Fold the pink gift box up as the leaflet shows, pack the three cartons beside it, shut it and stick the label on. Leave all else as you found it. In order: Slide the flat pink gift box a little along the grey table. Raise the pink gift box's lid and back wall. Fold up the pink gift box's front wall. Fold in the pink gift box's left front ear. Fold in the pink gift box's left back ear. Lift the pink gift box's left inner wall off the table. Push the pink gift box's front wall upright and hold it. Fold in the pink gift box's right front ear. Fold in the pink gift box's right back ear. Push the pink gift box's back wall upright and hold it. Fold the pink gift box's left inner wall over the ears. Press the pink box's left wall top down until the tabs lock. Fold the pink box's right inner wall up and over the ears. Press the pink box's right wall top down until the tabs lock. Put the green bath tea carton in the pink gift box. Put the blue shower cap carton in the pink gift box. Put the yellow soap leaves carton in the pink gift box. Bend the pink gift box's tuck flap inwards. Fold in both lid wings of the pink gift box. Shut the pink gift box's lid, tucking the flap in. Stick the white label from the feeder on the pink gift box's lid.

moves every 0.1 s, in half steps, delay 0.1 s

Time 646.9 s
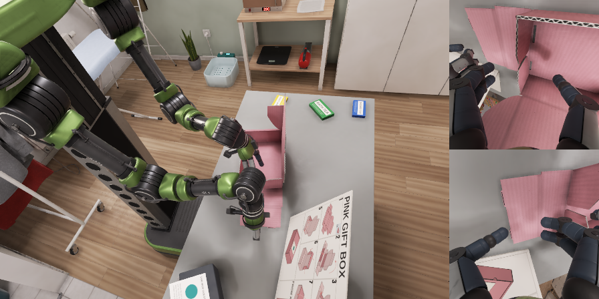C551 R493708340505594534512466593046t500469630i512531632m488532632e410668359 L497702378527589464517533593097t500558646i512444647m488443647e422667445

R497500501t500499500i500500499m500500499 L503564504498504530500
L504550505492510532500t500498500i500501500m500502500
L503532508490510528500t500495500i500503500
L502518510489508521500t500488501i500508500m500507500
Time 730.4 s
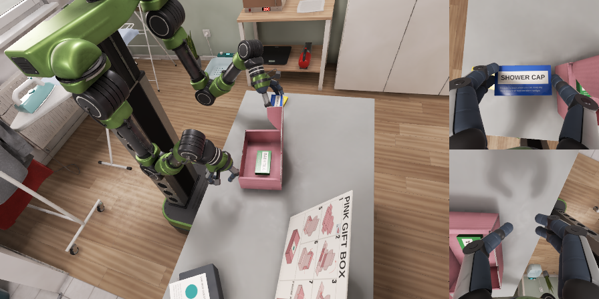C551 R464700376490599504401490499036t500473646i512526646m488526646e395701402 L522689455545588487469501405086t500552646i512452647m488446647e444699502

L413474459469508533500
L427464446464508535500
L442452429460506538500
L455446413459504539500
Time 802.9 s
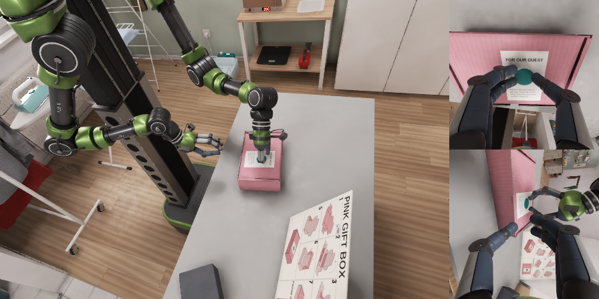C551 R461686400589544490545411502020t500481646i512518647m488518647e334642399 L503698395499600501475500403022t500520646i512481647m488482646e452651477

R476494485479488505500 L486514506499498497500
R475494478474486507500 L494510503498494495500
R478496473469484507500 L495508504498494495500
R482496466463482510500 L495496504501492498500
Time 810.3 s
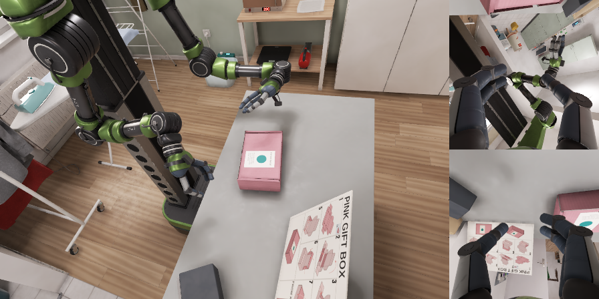C551 R452679359546585473531514594052t500465646i512534647m488534647e352652416 L494673438418523447533443424058t500538645i512463646m488463646e451657502

L506472528
hold
hold
hold
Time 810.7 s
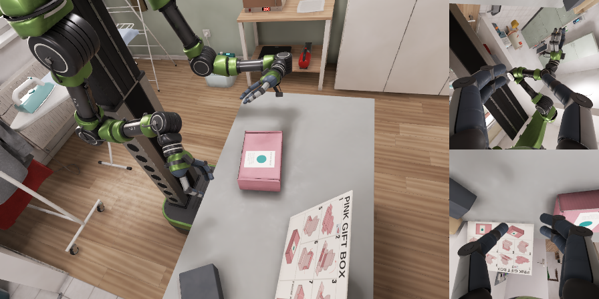C551 R452679359546585473531514594052t500465646i512534647m488534647e352652416 L495668443418523448532443425059t500539645i512463646m488462646e451657503

hold
hold
hold
hold
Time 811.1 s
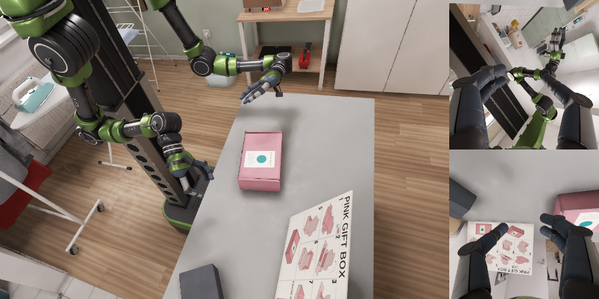C551 R452679359546585473531514594052t500465646i512534647m488534647e352652416 L495668443418522448532443425059t500539645i512463646m488462646e451657503

hold
hold
hold
hold
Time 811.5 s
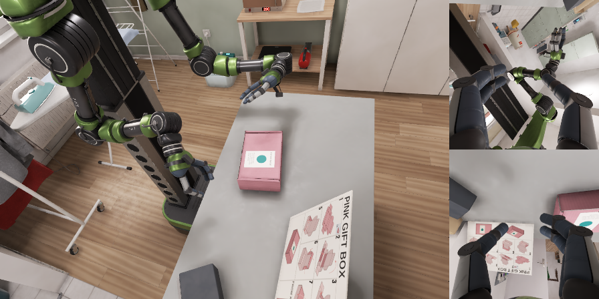C551 R452679359546585473531514594052t500465646i512534647m488534647e352652416 L495668443418522448532443425059t500539645i512463646m488462646e451657503

done
